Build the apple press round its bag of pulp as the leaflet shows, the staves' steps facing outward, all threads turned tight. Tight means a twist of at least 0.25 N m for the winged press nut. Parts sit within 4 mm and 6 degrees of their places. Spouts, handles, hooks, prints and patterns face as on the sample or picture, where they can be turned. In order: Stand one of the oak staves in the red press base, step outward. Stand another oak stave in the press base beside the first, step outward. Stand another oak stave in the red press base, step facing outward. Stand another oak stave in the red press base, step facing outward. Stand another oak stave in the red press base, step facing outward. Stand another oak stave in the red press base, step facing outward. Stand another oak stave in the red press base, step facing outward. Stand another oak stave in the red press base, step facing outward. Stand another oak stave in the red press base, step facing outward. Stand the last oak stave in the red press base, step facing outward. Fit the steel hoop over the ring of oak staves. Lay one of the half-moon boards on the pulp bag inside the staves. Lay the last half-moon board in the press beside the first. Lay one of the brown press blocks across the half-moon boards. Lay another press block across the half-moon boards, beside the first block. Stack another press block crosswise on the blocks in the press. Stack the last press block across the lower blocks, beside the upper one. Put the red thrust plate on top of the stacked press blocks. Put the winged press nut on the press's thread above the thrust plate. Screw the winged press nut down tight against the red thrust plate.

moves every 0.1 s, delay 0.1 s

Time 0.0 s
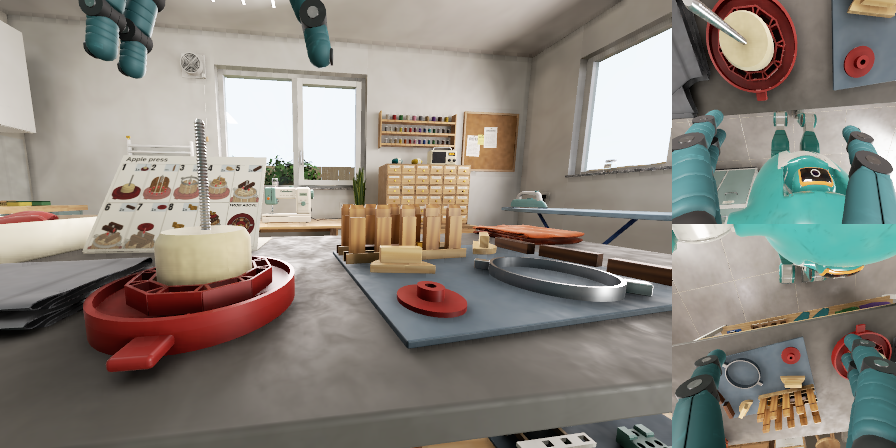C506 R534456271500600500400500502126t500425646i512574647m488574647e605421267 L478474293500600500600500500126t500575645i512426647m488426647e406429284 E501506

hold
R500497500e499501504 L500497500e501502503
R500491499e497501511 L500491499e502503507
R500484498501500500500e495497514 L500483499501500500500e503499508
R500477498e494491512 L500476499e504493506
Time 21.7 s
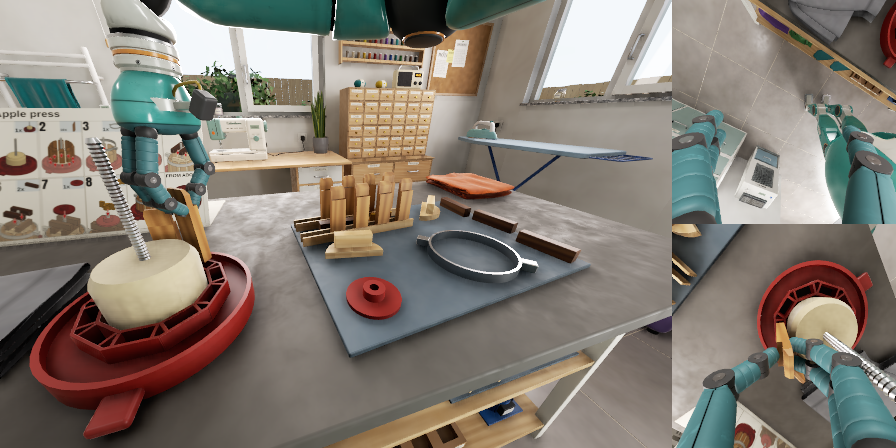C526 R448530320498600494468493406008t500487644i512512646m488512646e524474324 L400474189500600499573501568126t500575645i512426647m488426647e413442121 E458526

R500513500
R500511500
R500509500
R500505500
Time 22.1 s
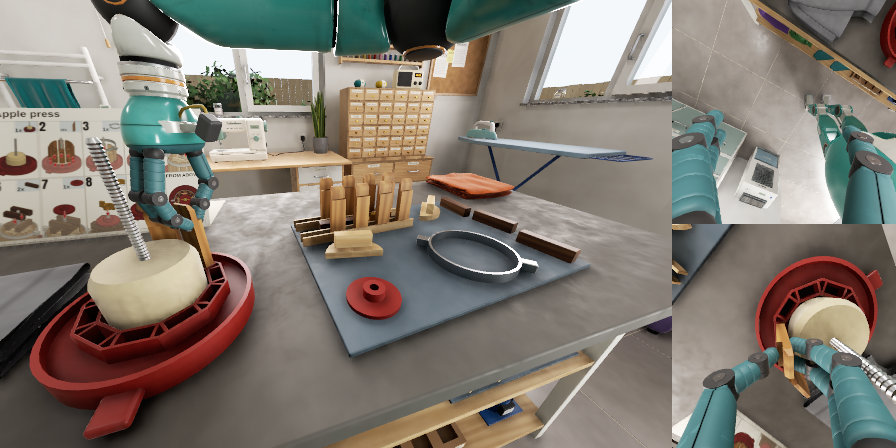C526 R448535320498600494468493406008t500487644i512512646m488512646e524477324 L400474189500600499573501568126t500575645i512426647m488426647e413442121 E458526

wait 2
Rt500514494i500488495m500488495
Rt500505498i500496498m500496498
R500499500t500499500i500501500m500501500
R500497500t500498500i500502500m500502500
R500494500t500497500i500503500m500503500
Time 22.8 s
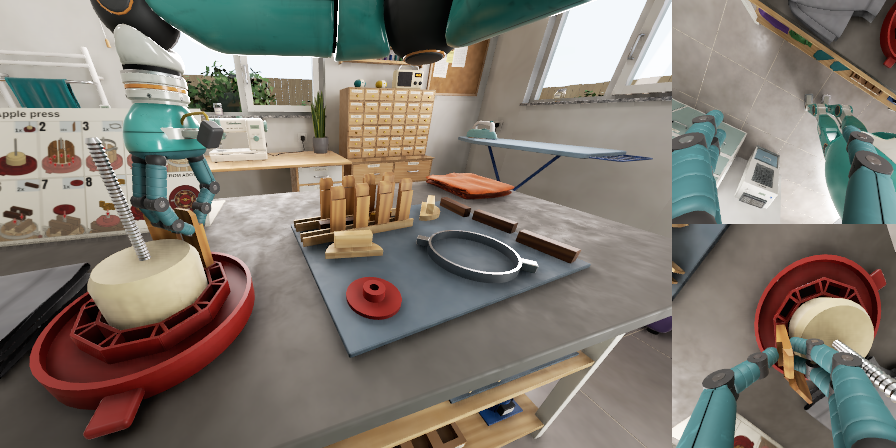C526 R448536320498600494468493406011t500485645i512514646m488514646e524477324 L400474189500600499573501568126t500575645i512426647m488426647e413442121 E458526

R500489500t500496500i500504500m500504500
R500480500t500492500i500508500m500508500
R502473501
R510475507500498500500
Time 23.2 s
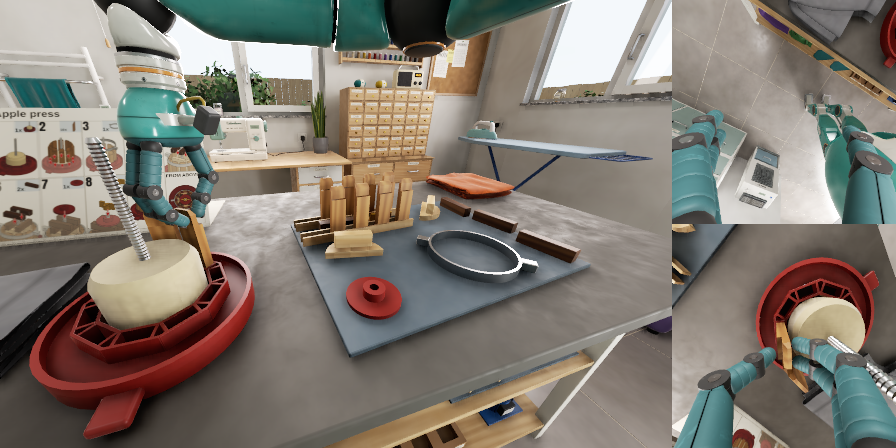C526 R448529320498600494468493406022t500480645i512519646m488519646e524473324 L400474189500600499573501568126t500575645i512426647m488426647e413442121 E458526

R521483514500495499500
R533491522502490499500
R542495527503484499500e539493512
R547497530503481500500e544493511
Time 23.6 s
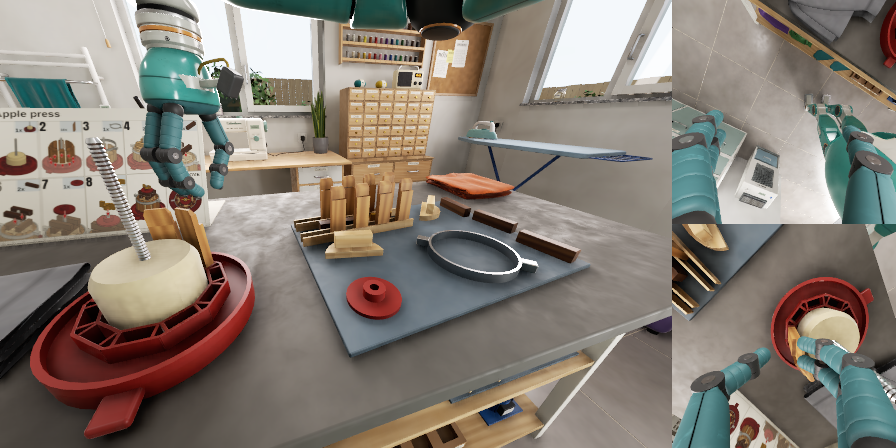C526 R459523327499600496478496402029t500476645i512522646m488522646e536470328 L400474189500600499573500568126t500575645i512426647m488426647e413442121 E458526

R548498531503480500500e546494509
R549500532504479500500e546495506
R548500532504479500500
R548500531504480500500
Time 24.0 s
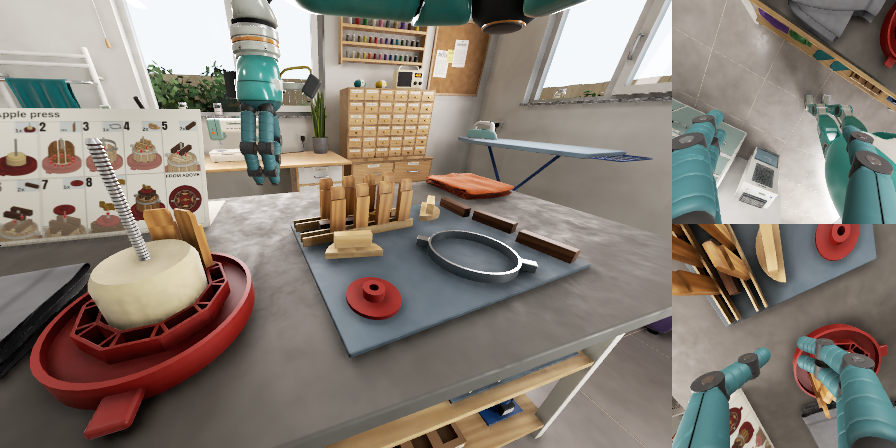C526 R480522341500600501509501400029t500476645i512523646m488523646e556467331 L400474189500600499573500568126t500575645i512426647m488426647e413442121 E458526

R547503530503481500500
R541505527503484500500
R532507522502490500500
R519510513501495500500
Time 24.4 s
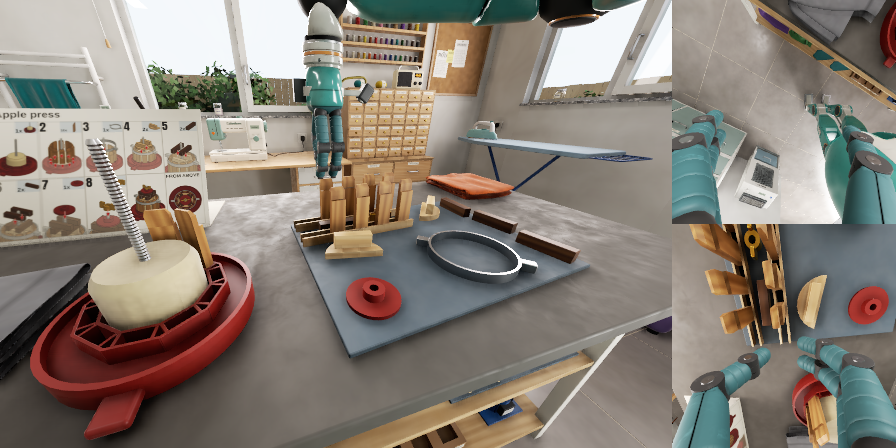C526 R498524353498600505533505406029t500476645i512523646m488523646e572467330 L400474189500600499573501568126t500575645i512426647m488426647e413442121 E458526

R508511505
R501508501
hold
hold
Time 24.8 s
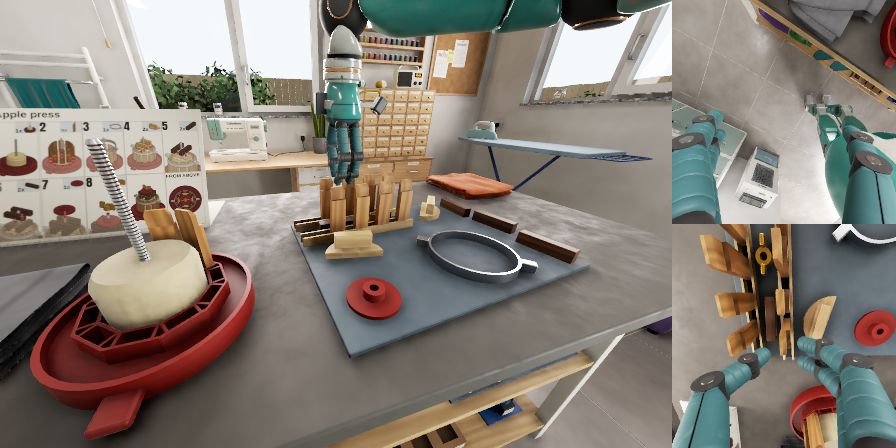C526 R502527356498600505536505407029t500476645i512523646m488523646e574468330 L400474189500600499573501568126t500575645i512426647m488426647e413442121 E458526

hold
R500506499t500504500i500496500m500496500
R499512498
R499520498i500496500m500496500
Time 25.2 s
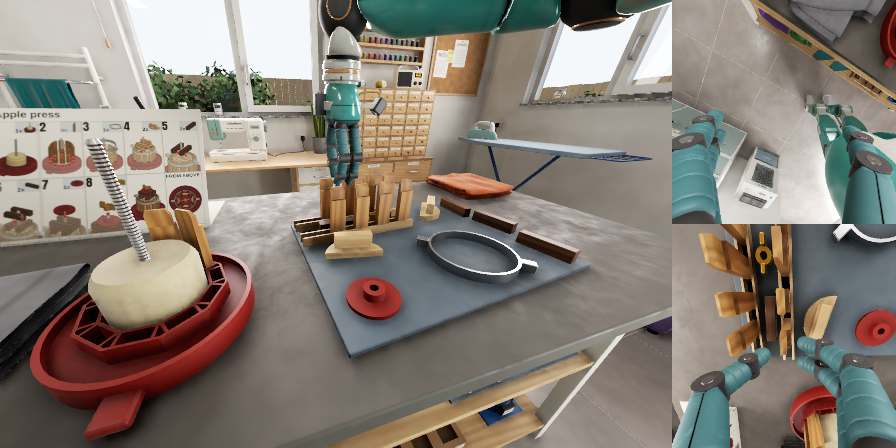C526 R502529356498600505536505407026t500478645i512521646m488521646e574469330 L400474189500600499573501568126t500575645i512426647m488426647e413442121 E458526

R499524499t500504500i500495500m500495500
R500522500e500505501
R500516500t500503500i500496500m500496500
R500508500t500504500i500495500m500495500
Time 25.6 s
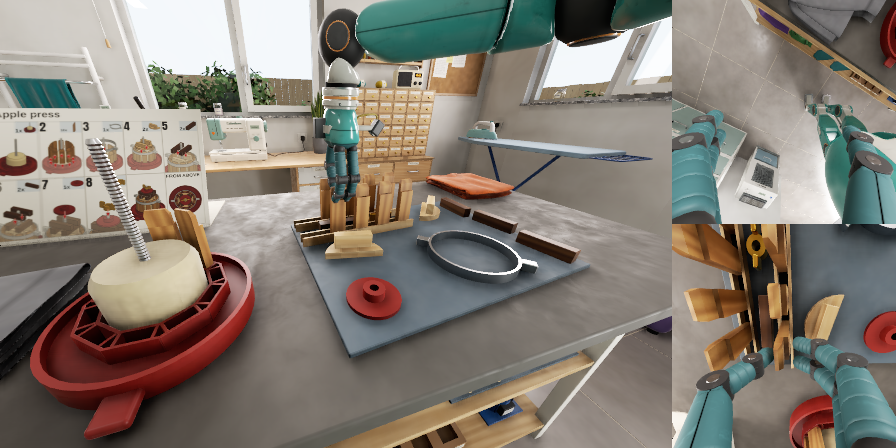C526 R502538355498600505536505407017t500482645i512516646m488516646e573471330 L400474189500600499573501568126t500575645i512426647m488426647e413442121 E458526

hold
Rt500504500i500495500m500495500
Rt500502499i500498499m500498499
Rt500510496i500492497m500492497
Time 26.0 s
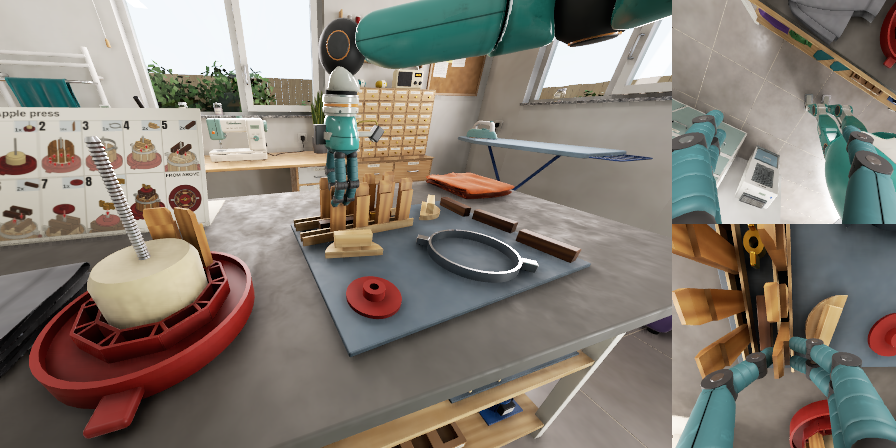C526 R502538355498600505536505407011t500484645i512513647m488513647e573471330 L400474189500600499573501568126t500575645i512426647m488426647e413442121 E458526

R500499500t500518492i500487494m500487494
R500494500t500520490i500485493m500485493
R499487500i500484493m500484493
R495478497500501500500t500519491
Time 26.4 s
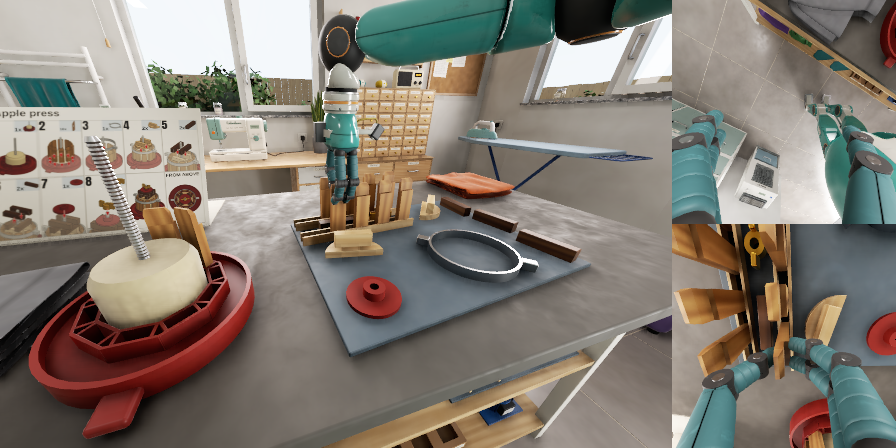C526 R501536355498600505536505407008t500487644i512512646m488512646e573470330 L400474189500600499573501568126t500575645i512426647m488426647e413442121 E458526

R489473493500504500500
R477473487500515500500
R467475482499527500500
R463478480499536500500
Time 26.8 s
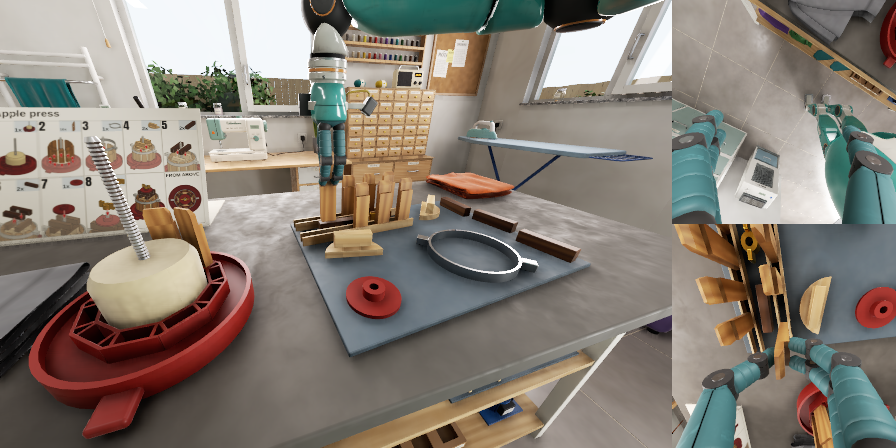C526 R492525350499600505515505401008t500487644i512512646m488512646e566467331 L400474189500600499573501568126t500575645i512426647m488426647e413442121 E458526

R463480479500541500500
R463482479500543500500e461493499
R463482479500543500500e461491497
R464482480499543500500e461492495
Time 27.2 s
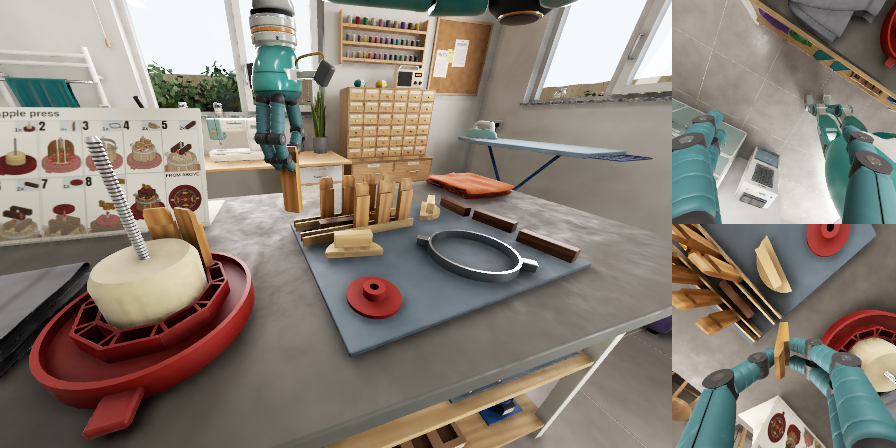C526 R477517341502600505455505411008t500487644i512512646m488512646e549465331 L400474189500600499573501568126t500575645i512426647m488426647e413442121 E458526

R464483480499543500500e460494493
R464482480500543500500e461492490
R464483479500543500500e461491488
R463483479500543500500
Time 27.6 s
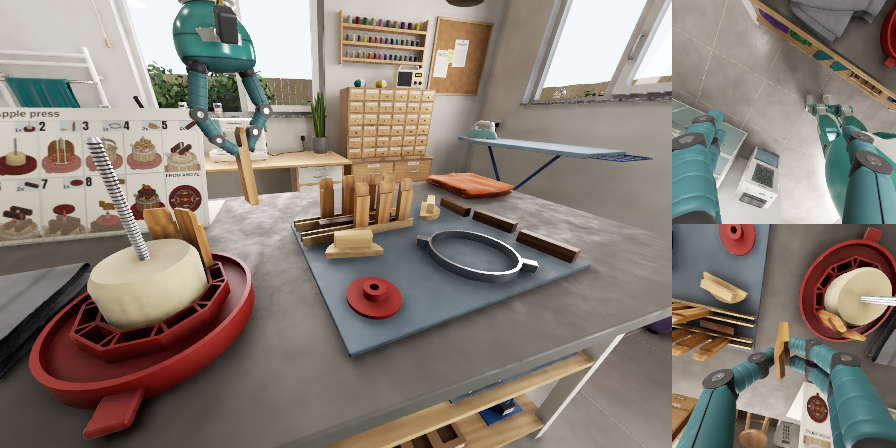C526 R461509332505600502411505455008t500487644i512512646m488512646e532462327 L400474189500600499573501568126t500575645i512426647m488426647e413442121 E458526

R463483480500542501500
R464482480500542501500
R464482480500543500500
R463485479500542500500
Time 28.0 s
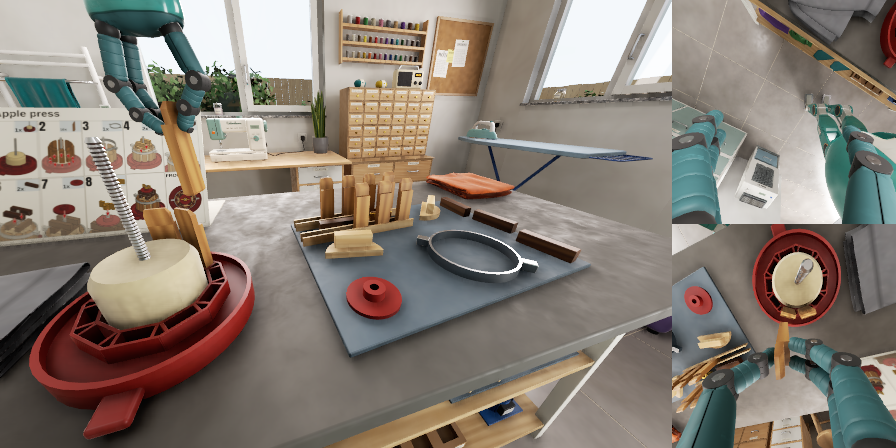C526 R445502324505600499402505517008t500487644i512512646m488512646e515458318 L400474189500600499573501568126t500575645i512426647m488426647e413442121 E458526

R463488479500539500500
R466498481500530500500
R472507484500519501500
R484513491500509501500
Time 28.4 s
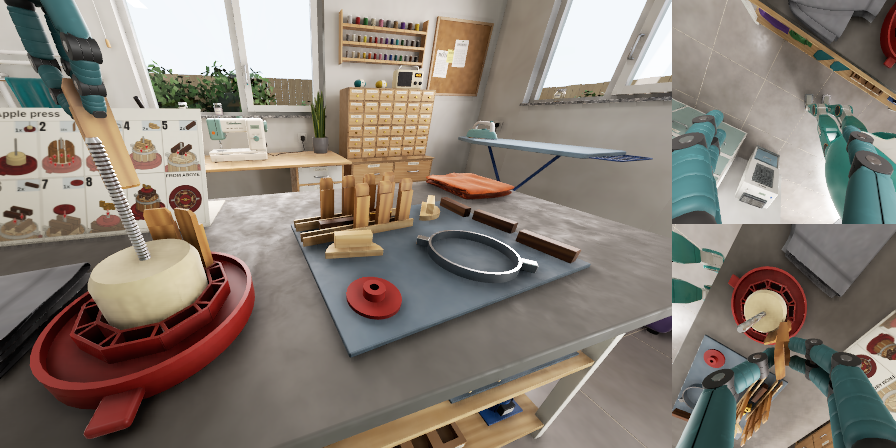C526 R431500315504600497419505558008t500487644i512512646m488512646e501456307 L400474189500600499573501568126t500575645i512426647m488426647e413442121 E458526

R494513497e496503496
R499509500e500501500
R500503500
R500502500500500500500
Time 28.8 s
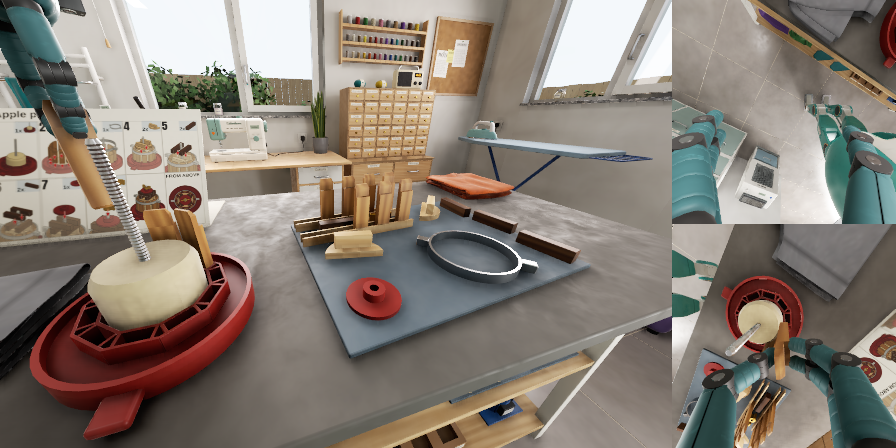C526 R429504314504600497420505560008t500487644i512512646m488512646e500458306 L400474189500600499573501568126t500575645i512426647m488426647e413442121 E458526

hold
R500500500
R501505500501501501500
R501511501502501501500
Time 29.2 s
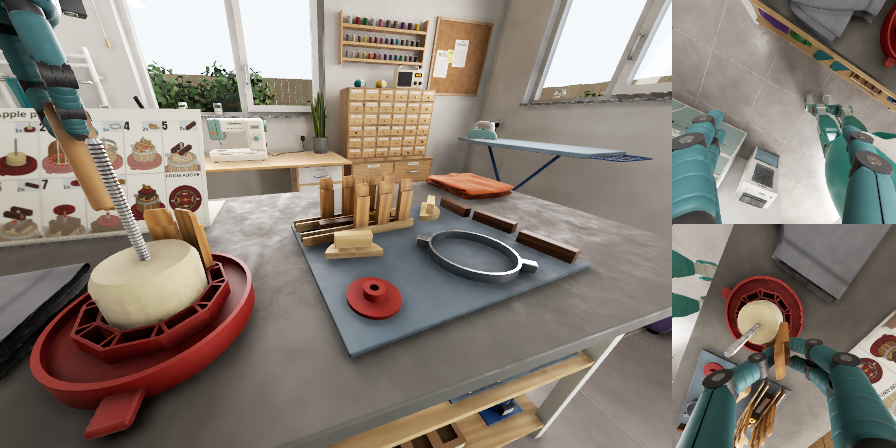C526 R429505314503600497420504560008t500487644i512512646m488512646e500458306 L400474189500600499573501568126t500575645i512426647m488426647e413442121 E458526

R501522502502501501500
R500533502502501501500
R500541501
R500540501
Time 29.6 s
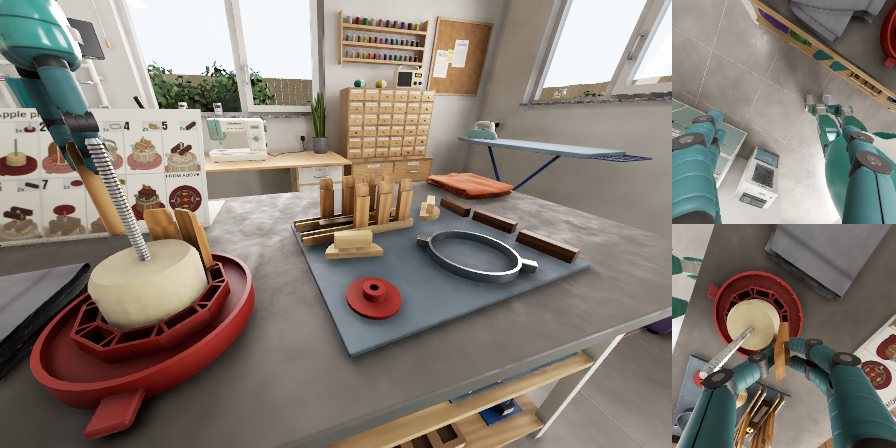C526 R429518315502600500421502561008t500487644i512512646m488512646e502465309 L400474189500600499573501568126t500575645i512426647m488426647e413442121 E458526

R500532500
R500523500
R500516500
R500514500
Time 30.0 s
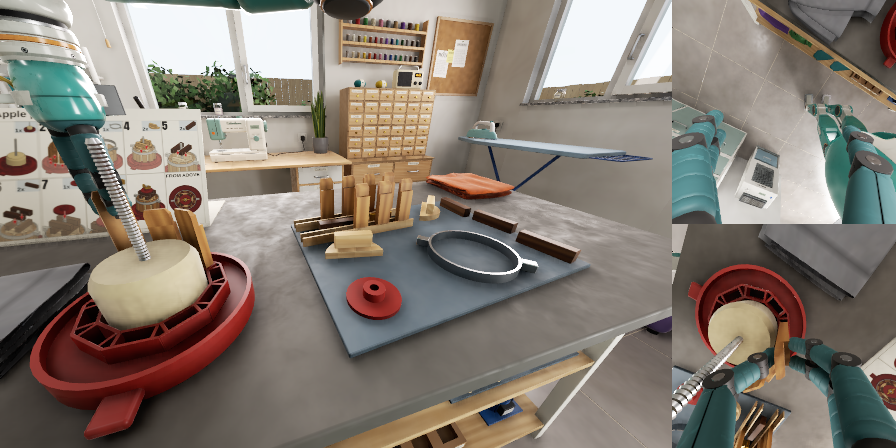C526 R430530315502600500421502561008t500487644i512512646m488512646e503472310 L400474189500600499573501568126t500575645i512426647m488426647e413442121 E458526

R500512500
R500512500
R500512500
R500510500e501502501
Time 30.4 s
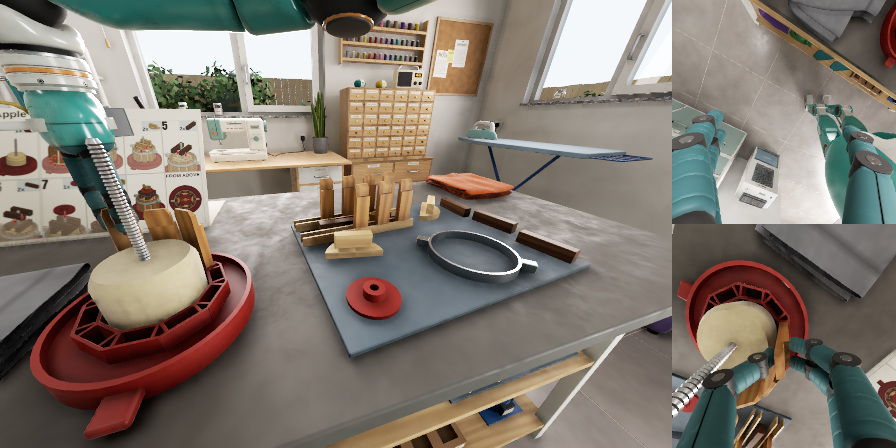C526 R430535315502600500421502561008t500487644i512512646m488512646e503475309 L400474189500600499573501568126t500575645i512426647m488426647e413442121 E458526

R500505500e501499501
hold
hold
hold
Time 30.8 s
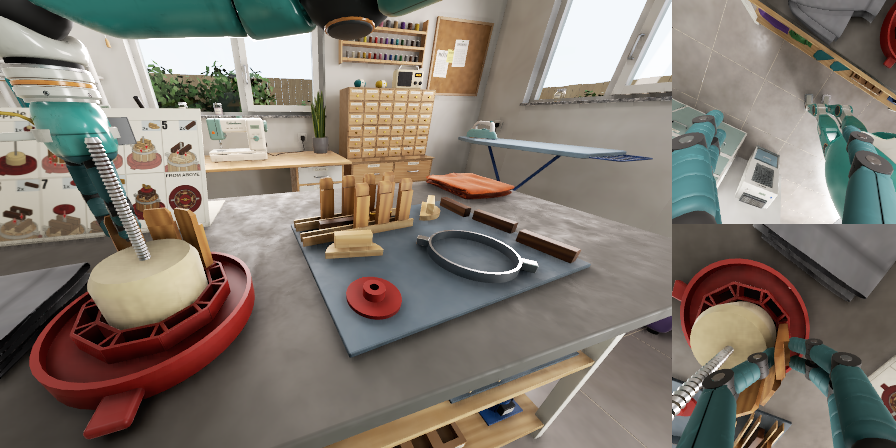C526 R430536315502600500421502561008t500487644i512512646m488512646e503474310 L400474189500600499573501568126t500575645i512426647m488426647e413442121 E458526

Rt500514494i500488495m500488495
Rt500505498i500496498m500496498
R500499500t500499500i500501500m500501500
R500497500t500498500i500502500m500502500
R500493500t500497500i500503500m500503500
R500488500t500496500i500504500m500504500
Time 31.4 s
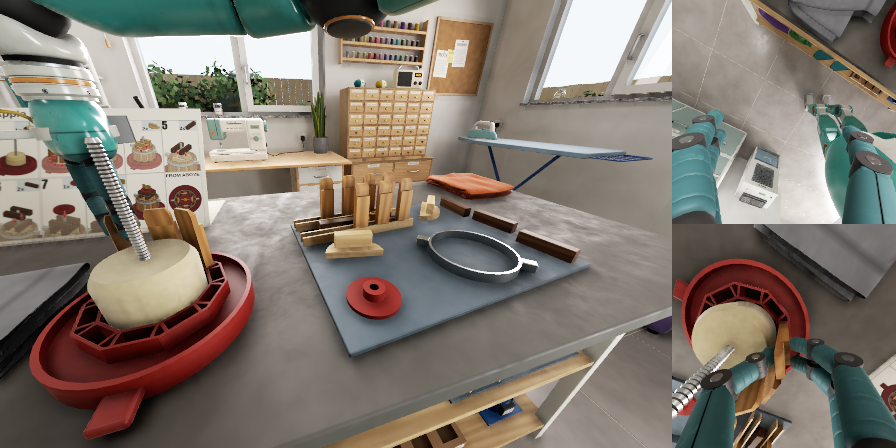C526 R430534315502600500421502561013t500484645i512514646m488514646e503474310 L400474189500600499573501568126t500575645i512426647m488426647e413442121 E458526

R500476500t500492500i500508500m500508500
R501463501
R505450504500502501500
R511447509500505501500i500503500m500503500
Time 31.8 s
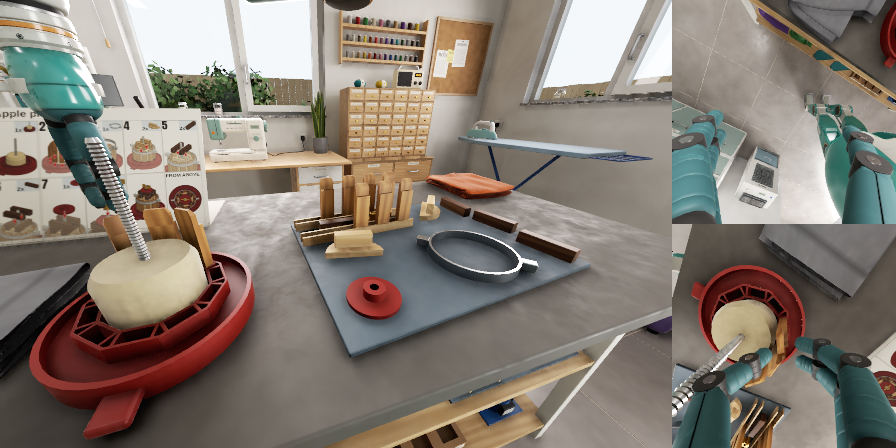C526 R430519316501600500422501562028t500477645i512521646m488521646e504466311 L400474189500600499573501568126t500575645i512426647m488426647e413442121 E458526

R522456519500508501500e520475514
R533471528500510500500
R541489535501511500500t500500501
R544504538501510501500
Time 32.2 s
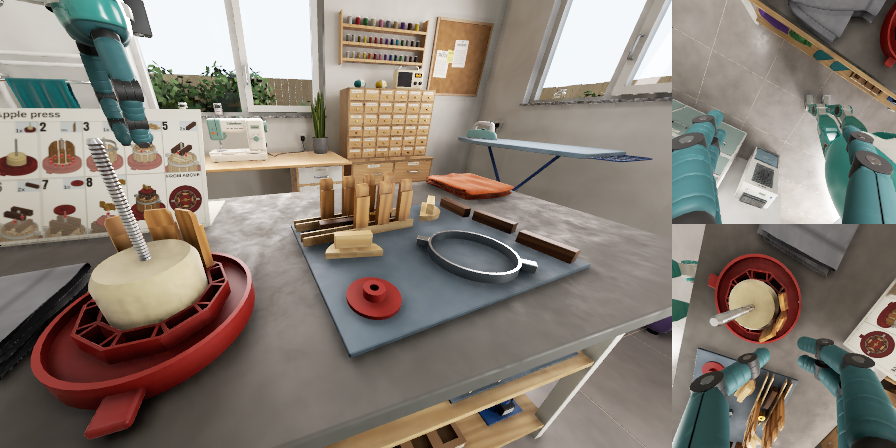C526 R443506327500600501431500572030t500476645i512523646m488523646e516460319 L400474189500600499573500568126t500575645i512426647m488426647e413442121 E458526

R545511539501510501500
R545512539501511501500
R545513538501511501500e544504515
R545514539501511500500e542503512
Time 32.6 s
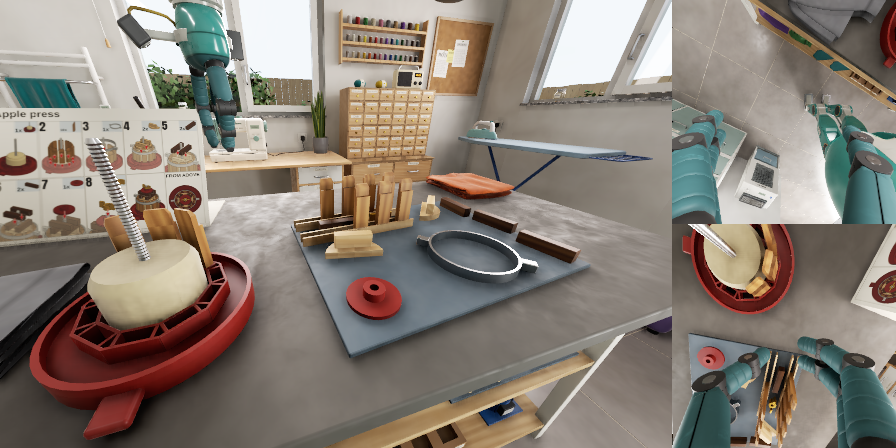C526 R465512346498600503445497583030t500476646i512523646m488523646e536463328 L400474189500600499573500568126t500575645i512426647m488426647e413442121 E458526

R545514539501511500500e539504509
R545515539501511500500e538506506
R545513538501510501500e536504504
R544515537501510501500e532505502
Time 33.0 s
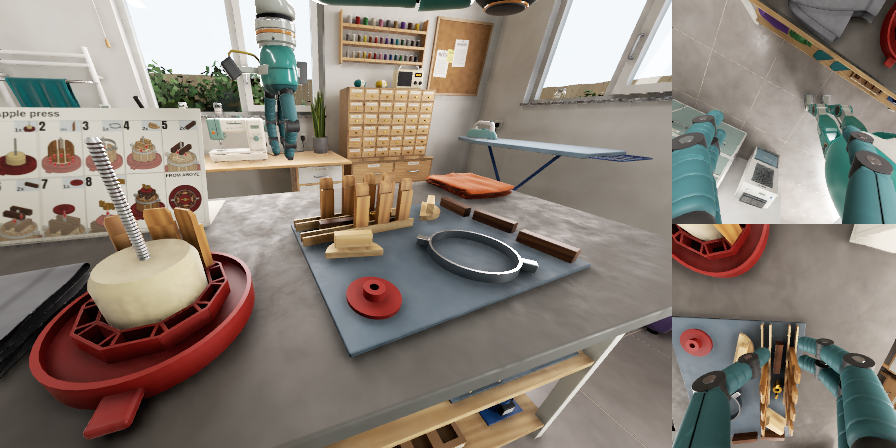C526 R482517360498600504457495590030t500476646i512523646m488523646e552464331 L400474189500600499573501568126t500575645i512426647m488426647e413442121 E458526

R538518533501507500500e525506501
R530517526501504500500
R518517515
R507513507
